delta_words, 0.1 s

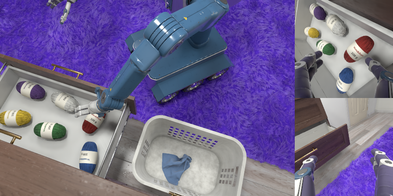R -444 881 786, -68 48 -55, -55 16 82, 126, tips 0 -75 146, 12 74 147, -12 74 147. L -253 970 300, -54 84 5, 83 52 20, 103, tips 0 61 146, 12 -60 147, -12 -60 147. Camera 1512, 0 93 36, 100 0 0

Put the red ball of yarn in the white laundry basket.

R right 0 tipaway 0 L right 3 down 9 near 1 tipnear 7 cw 12 tipright 2 open 1t500500500i500500500m500500500
